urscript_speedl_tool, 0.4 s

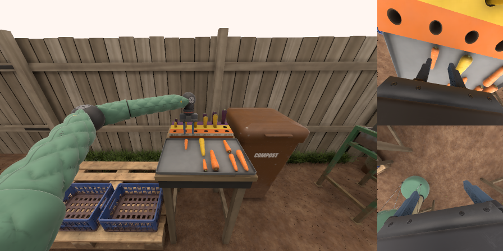R 667 205 140, 0 100 0, 98 0 -21, 110. L 0 417 708, 1 98 -22, 100 -1 -1, 41. Base. Head 12 27. Camera 500, 0 46 89, 100 0 0

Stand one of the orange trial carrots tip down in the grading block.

speedl(in_tool([0.000, 0.001, 0.001, 0.00, 0.00, 0.00]), a=5) # right
rq_move(0) # right
speedl(in_tool([-0.007, -0.032, 0.019, 0.02, -0.26, -0.01]), a=5) # left
rq_move(160) # left
set_base([0.000, 0.000, 0.000])
set_head([0.00, 0.00])
